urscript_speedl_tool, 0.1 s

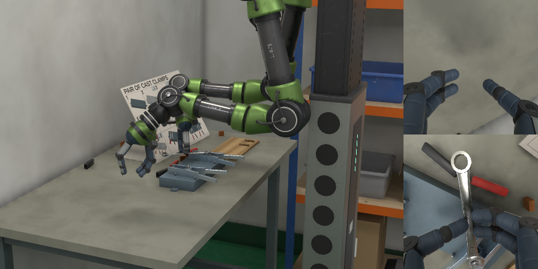R -57 687 2126, 3 100 -7, -15 7 99, 4, tips 0 -11 129, 12 10 131, -12 10 131. L -202 621 1765, -25 97 5, -86 -20 -47, 34, tips 0 26 146, 12 -25 147, -12 -25 147. Base. Camera 1549, 0 28 96, 100 0 0

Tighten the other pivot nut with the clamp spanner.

speedl(in_tool([0.003, 0.063, 0.005, 0.01, 0.05, 0.67]), a=5) # right
rq_move(255) # right
set_thumb([0.000, 0.000, 0.000]) # right
set_index([0.000, 0.000, 0.000]) # right
set_middle([0.000, 0.000, 0.000]) # right
speedl(in_tool([0.000, 0.000, 0.000, 0.00, 0.00, 0.00]), a=5) # left
rq_move(186) # left
set_thumb([0.000, 0.000, 0.000]) # left
set_index([0.000, 0.000, 0.000]) # left
set_middle([0.000, 0.000, 0.000]) # left
set_base([0.000, 0.000, 0.00])
